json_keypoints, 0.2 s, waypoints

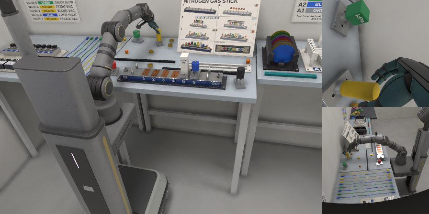R 712 -70 938, 22 -45 -87, 91 43 0, 45, tips 13 10 105, 18 68 105, 3 69 105. Base. Camera -701 -547 1509, 74 27 -62, 27 -96 -9
{"arm": {"points": [685.8, -15.6, 1041.7, 682.2, -83.8, 937.7, 741.4, -56.0, 938.0], "thumb": [12.7, 10.4, 104.7], "index": [17.8, 68.3, 105.3], "middle": [3.4, 68.8, 105.1]}, "base": [0.0, 0.0, 0.000]}

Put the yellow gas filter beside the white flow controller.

{"arm": {"points": [686.0, -15.5, 1041.8, 685.3, -82.3, 937.9, 738.7, -57.3, 938.2], "thumb": [12.7, 15.4, 104.7], "index": [17.8, 63.4, 105.3], "middle": [3.4, 63.8, 105.1]}, "base": [0.0, -0.1, 0.000]}
